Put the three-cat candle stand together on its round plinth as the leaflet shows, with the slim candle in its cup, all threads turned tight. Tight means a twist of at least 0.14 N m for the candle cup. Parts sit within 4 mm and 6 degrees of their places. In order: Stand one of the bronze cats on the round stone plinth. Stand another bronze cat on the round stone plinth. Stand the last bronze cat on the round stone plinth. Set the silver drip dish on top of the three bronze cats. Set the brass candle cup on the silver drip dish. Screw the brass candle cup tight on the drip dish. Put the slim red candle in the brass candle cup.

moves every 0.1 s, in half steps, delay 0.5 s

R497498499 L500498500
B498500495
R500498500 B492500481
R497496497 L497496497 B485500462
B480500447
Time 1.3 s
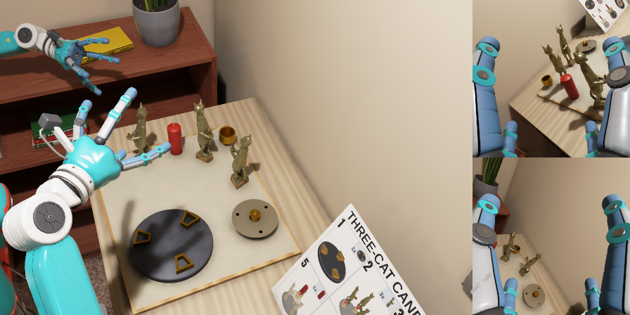C547 R460634388539506592589525461126t500427623i572500623m500572623r428500623e460678289 L417695507591514461468466412126t500573623i573500623m500427623r427500623e300705520

L497496497 B478499438
B477498434
L502498499 B480497437
R498498501 B485495446
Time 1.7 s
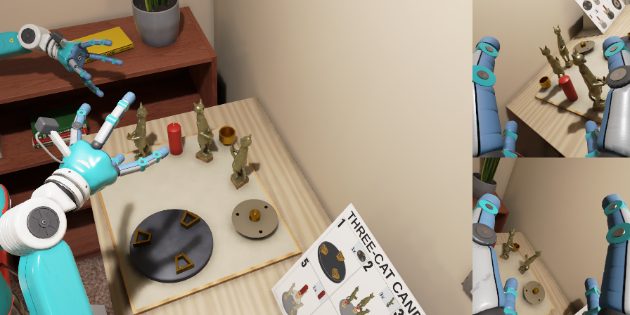C547 R459634384542507591587525458126t500427623i572500623m500572623r428500623e456678286 L420695504590514458465465413126t500573623i573500623m500427623r427500623e301705521

B491494461
hold
L499498503
R499496504 L495498504
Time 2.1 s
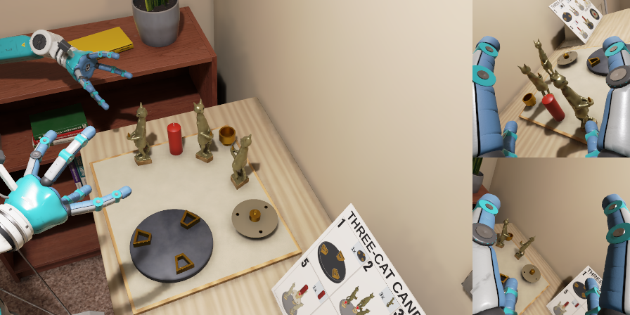C547 R448634366554506584580525446126t500427623i572500623m500572623r428500623e432678270 L427695490583514446453466419126t500573623i573500623m500427623r427500623e312705524

hold
hold
hold
L500496500t500499500i499500500m500501500r501500500 B500500500
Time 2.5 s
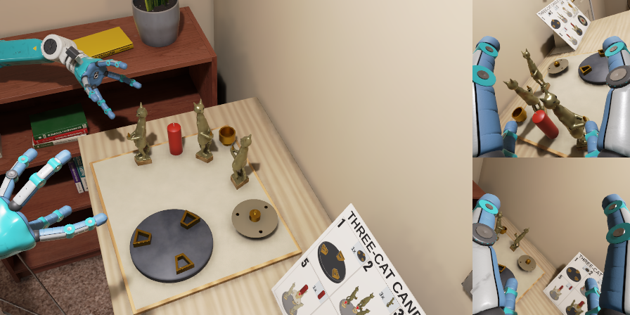C547 R443634357561506579576525440126t500427623i572500623m500572623r428500623e417678261 L432695483578514439446466423126t500573623i573500623m500427623r427500623e321705526

L499488498t500491500i491500500m500509500r509500500
L503478497502500499500t500488500i488500500m500512500r512500500
L522458491511500501500t500489500i489500500m500511500r511500500
L541442483520500504500t500492500i489500500m500511500r511500500
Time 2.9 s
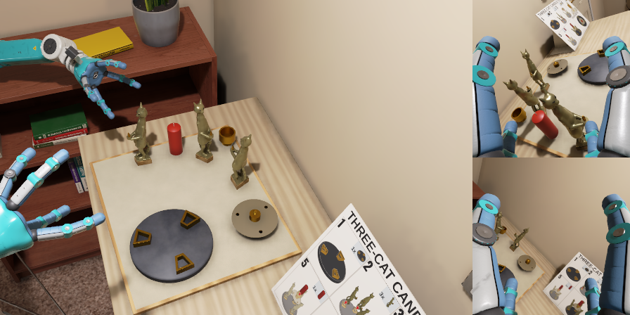C547 R443634357561506579576525439126t500427623i572500623m500572623r428500623e417678261 L432695483578514439446466423126t500573623i573500623m500427623r427500623e321705526

L552440477528498504500t500494500i489500500m500511500r511500500
L557450476532498502500t500495500i489500500m500511500r511500500e573416511
L564458476535498504500t500495500i489500500m500511500r511500500e592458498
L571464471535496506500t500494500i489500500m500511500r511500500e606484490
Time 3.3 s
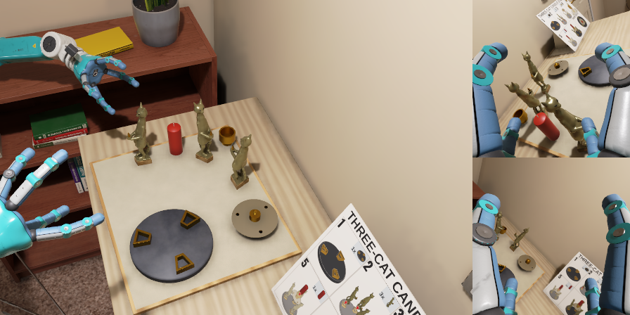C547 R442634357561506579575525439126t500427623i572500623m500572623r428500623e416678261 L432693482578514439446466423116t500565624i565500624m500435624r435500624e322703527

L576472468537496503500t500492500i489500500m500511500r511500500
L579484464539498504500t500491500i488500500m500512500r512500500
L581490464539498504500t500491500i495500500m500505500r505500500
L581502464539498502500t500492500i495500500m500505500r505500500
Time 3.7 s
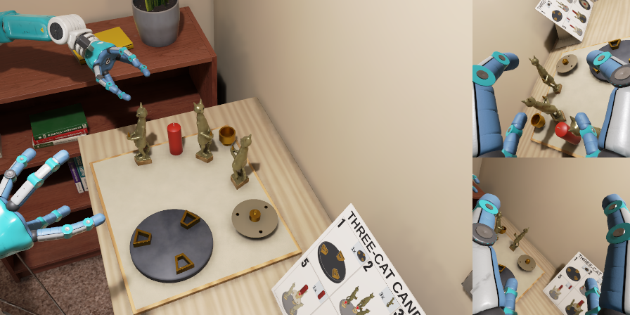C547 R443634357561506579575525439126t500427623i572500623m500572623r428500623e417678261 L445681477578530444447483417092t500555624i551500623m500449623r449500623e335684531

L579512464539498502500t500496499i498500499m500502499r502500499
L576520468539498504500t500491498i483500496m500517496r517500496
L574530470539496504500t500496500i498500500m500502500r502500500
L573538471539496504500t500496501
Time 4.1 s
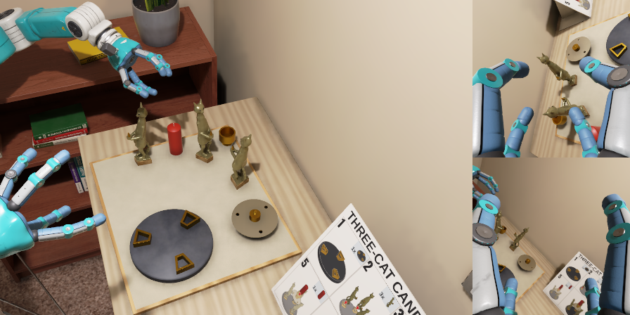C547 R443634357561506579575525439126t500427623i572500623m500572623r428500623e416678261 L462678471577546457449504414070t500546624i538500624m500462624r462500624e359680526

L569544472537498503500
L567548473535498504500t500499500
L555546481526498502500i502500500m500498500r498500500
L540536487515500501500
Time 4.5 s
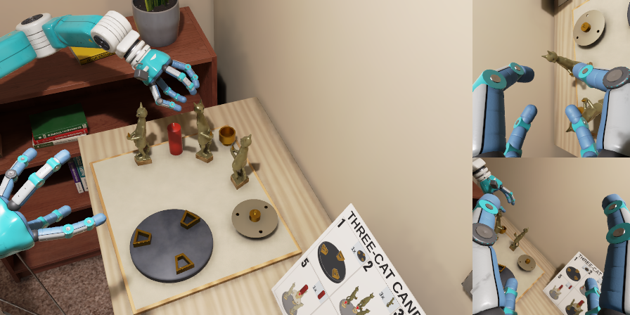C547 R443634357561506579575525439126t500427623i572500623m500572623r428500623e416678261 L480682464576559473450528418053t500537622i529500622m500471622r471500622e381677515

L523522495
hold
hold
hold
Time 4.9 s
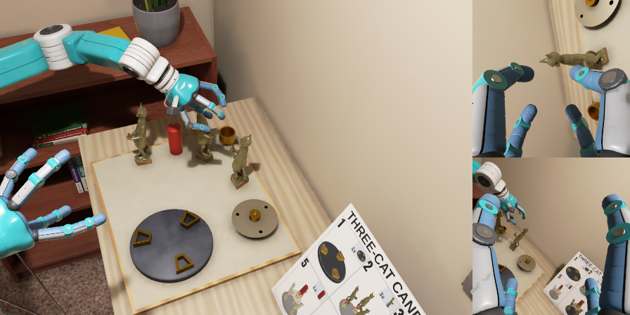C547 R443634357561506579575525439126t500427623i572500623m500572623r428500623e416678261 L495693458574567491450547427055t500535623i533500623m500467623r467500623e395676501

hold
hold
hold
L496494499
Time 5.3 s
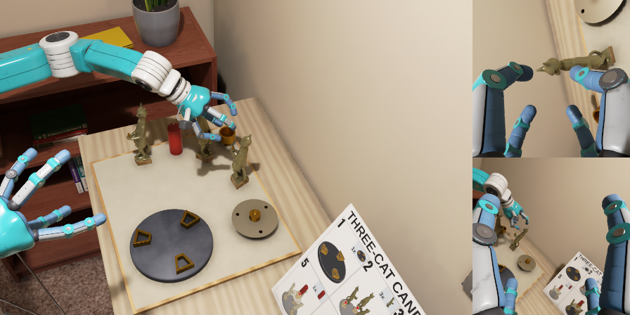C547 R443634357561506579575525439126t500427623i572500623m500572623r428500623e416678261 L499698457574567494449549429056t500535623i535500623m500465623r465500623e400677496

hold
hold
hold
L506504498
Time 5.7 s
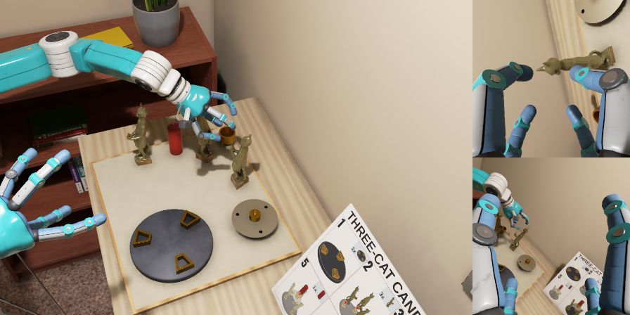C547 R443634357561506579575525439126t500427623i572500623m500572623r428500623e416678261 L499698457574567494449549429056t500535623i535500623m500465623r465500623e399677496

L514512498
L522522495
L530530495
L536536495
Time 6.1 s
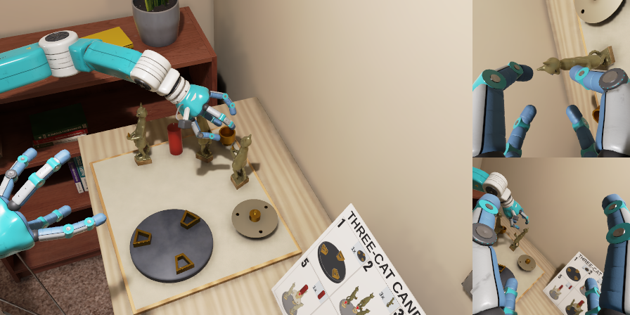C547 R443634357561506579575525439126t500427623i572500623m500572623r428500623e416678261 L499698457574567494449549429056t500535623i535500623m500465623r465500623e399677496

L537534497
L530524497
L522516497
L510506499
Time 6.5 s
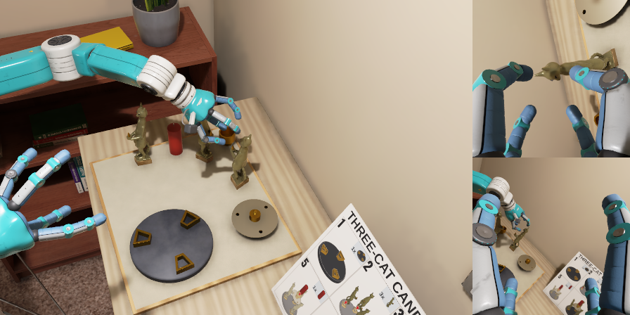C547 R443634357561506579575525439126t500427623i572500623m500572623r428500623e416678261 L503702456574567494449549429056t500535623i535500623m500465623r465500623e401678494

hold
hold
hold
L500498500t500496500i496500500m500504500r504500500
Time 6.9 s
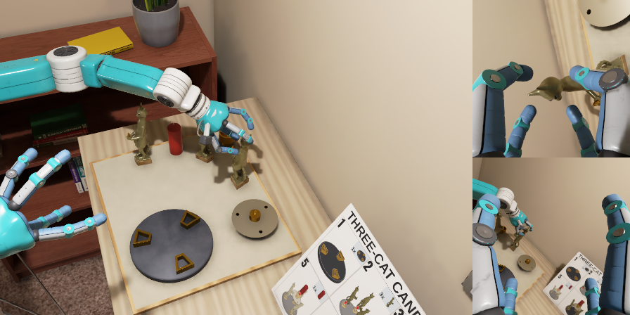C547 R443634357561506579575525439126t500427623i572500623m500572623r428500623e416678261 L510709456574567494449549429056t500535623i535500623m500465623r465500623e405681487

L500500500t500488500i488500500m500512500r512500500
Lt500488500i488500500m500512500r512500500
Lt500488500i487500500m500513500r513500500
Lt500488500i487500500m500513500r513500500
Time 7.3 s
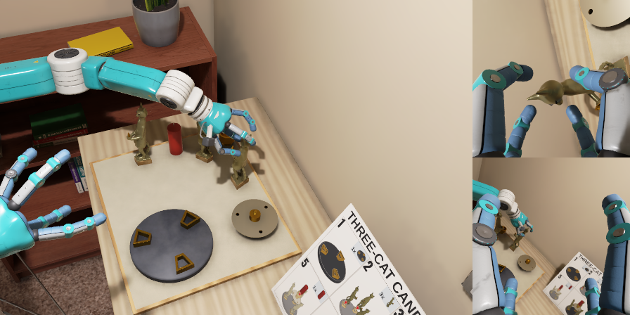C547 R443634357561506579575525439126t500427623i572500623m500572623r428500623e416678261 L511710456574567494449549429056t500535623i535500623m500465623r465500623e405681485

Lt500496499i493500498m500507498r507500498
Lt500492496i488500494m500512494r512500494
Lt500488493i482500489m500518489r518500489
Lt500487492i482500489r518500489
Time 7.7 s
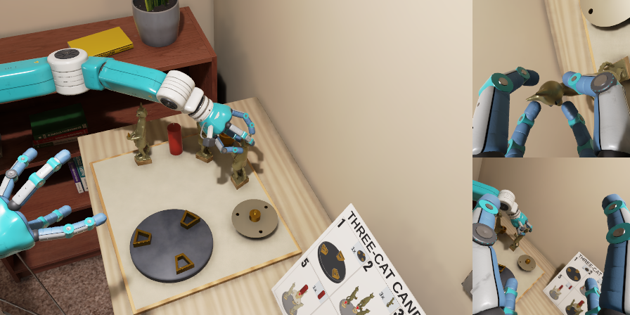C547 R443634357561506579575525439126t500427623i572500623m500572623r428500623e416678261 L512710456574567494449549429035t500524623i525500623m500475623r475500623e405681485

Lt500488493i483500490r517500490
Li484500491
Lr517500491
hold
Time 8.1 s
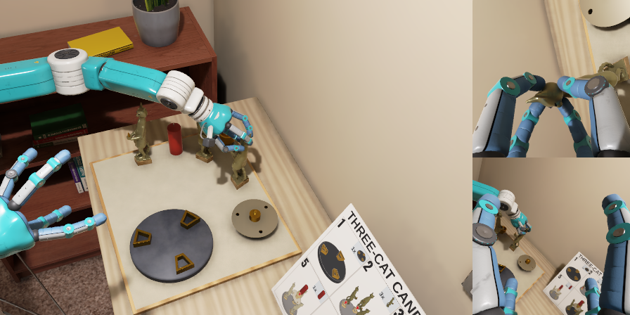C547 R443634357561506579575525439126t500427623i572500623m500572623r428500623e416678261 L511710456574567494449549429023t500518623i518500623m500482623r482500623e405682485

hold
hold
L497492499
hold
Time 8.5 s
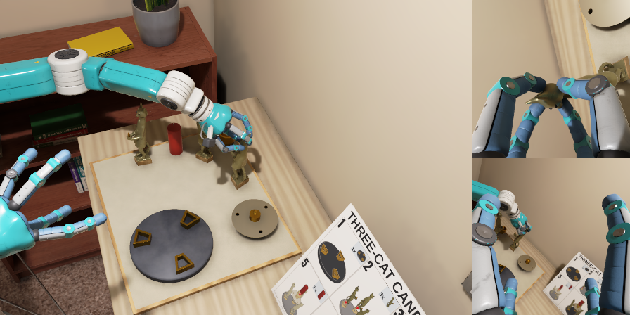C547 R443634357561506579575525439126t500427623i572500623m500572623r428500623e417678261 L512710456574567494449549429021t500517622i517500622m500483622r483500622e405682485

L497494499
hold
hold
L497482499
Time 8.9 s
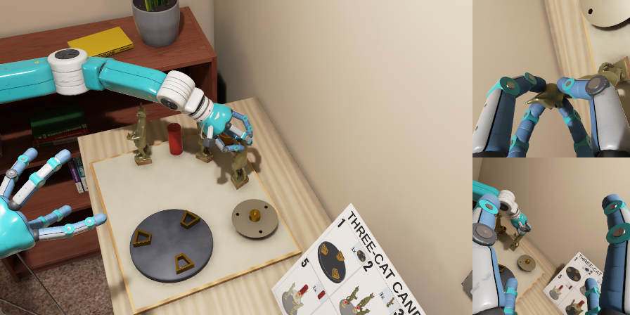C547 R443634357561506579575525439126t500427623i572500623m500572623r428500623e417678261 L512710456574567494449549429021t500517622i517500622m500483622r483500622e405682485

L497470499
L495462497
L492464494
L485466480
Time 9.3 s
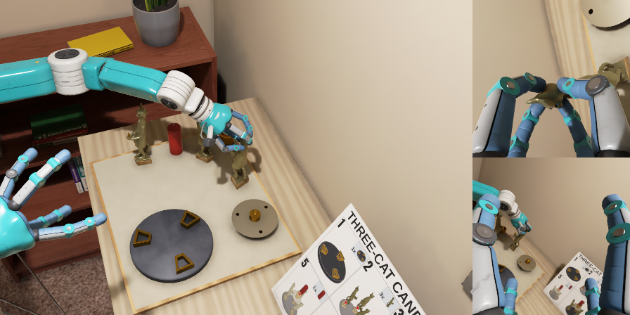C547 R443634357561506579575525439126t500427623i572500623m500572623r428500623e417678261 L512710456574567494449549429021t500517622i517500622m500483622r483500622e406681485

L477468461502502499500
L469472441502506499500t500488494i484501492r517501491
L459474425500510500500i484501492r517501491
L454480414500512500500i484501492r517501491
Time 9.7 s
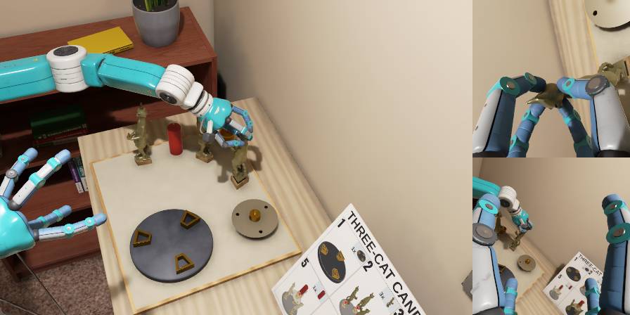C547 R443634357561506579575525439126t500427623i572500623m500572623r428500623e417678261 L512706455574567494449549429021t500517622i517500622m500483622r483500622e406679484

L453482410500512500500i484501492r517501491
L453486410500512500500i484501492r517501491
L453488410500512500500i484502492r517502491e510506478
L453490410500510500500i484502492r517502491e511506474
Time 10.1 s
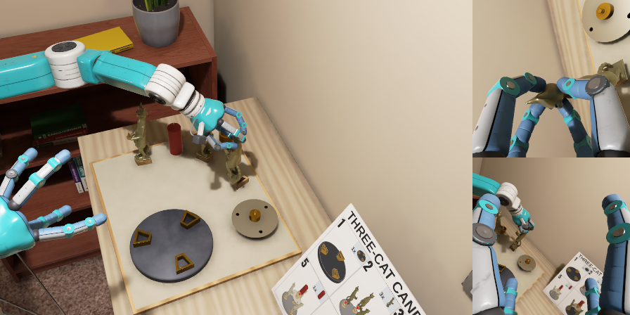C547 R443634357561506579575525439126t500427623i572500623m500572623r428500623e417678261 L507700447574567493448550431021t500518622i517500622m500483622r483500622e406676485

L453490412500510500500i484502492r517502491
L453490410500512500500i484502492r517502491
L453496412500512500500i484502492r517502491
L454498416500512500500i484502492r517502491
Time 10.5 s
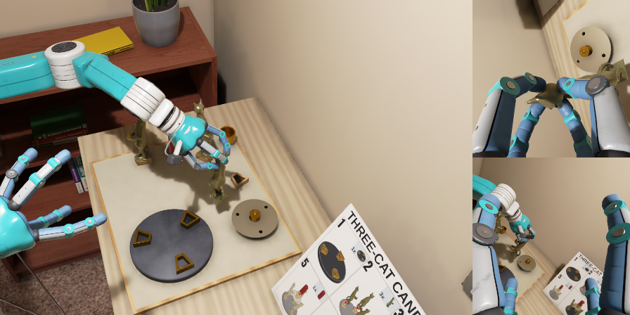C547 R443634357561506579575525439126t500427623i572500623m500572623r428500623e417678261 L496697426573567486441550436021t500518622i517500622m500483622r483500622e407675483

L459500425500510500500i484502492r517502491
L467502437500506500500i484502492r517502491
L474504452500504500500i484502492r517502491
L483506472i484502492r517502491
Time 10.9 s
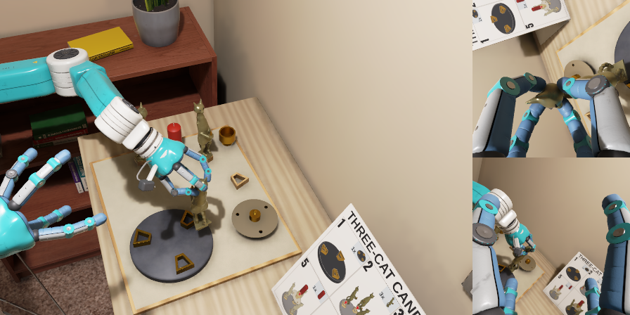C547 R443634357561506579575525439126t500427623i572500623m500572623r428500623e416678261 L488695409572567480437550440021t500518622i517500622m500483622r483500622e409675476

L489506487i484502492r517502491
Li484502492r517502491
L497498499i484502492r517502491
Li484502492r517502491
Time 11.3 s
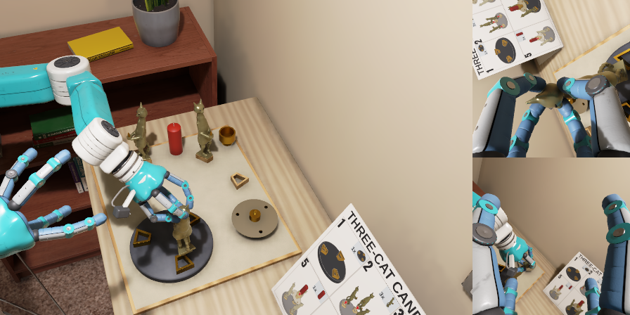C547 R443634357561506579575525439126t500427623i572500623m500572623r428500623e416678261 L479696391570567475433549445021t500517622i517500622m500483622r483500622e411675468

Li484503492r517503491
Li484503492r517503490
Li484503492r517503490
L498496501i484503492r517503490
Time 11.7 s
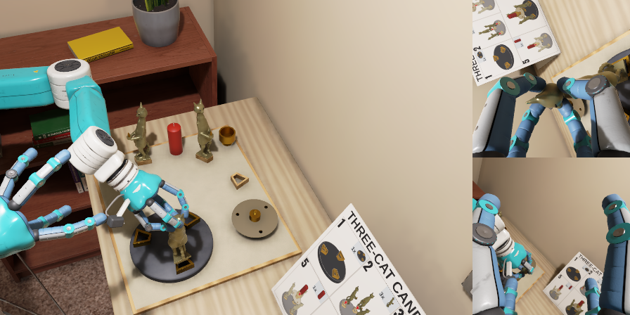C547 R443634357561506579575525439126t500427623i572500623m500572623r428500623e417678261 L477698388570567474432549445021t500517622i517500622m500483622r483500622e412676466

L498498501i484503492r517503491
Li484503492m500515492r517503491
Li484503492r517503491
Li484503492r517503490
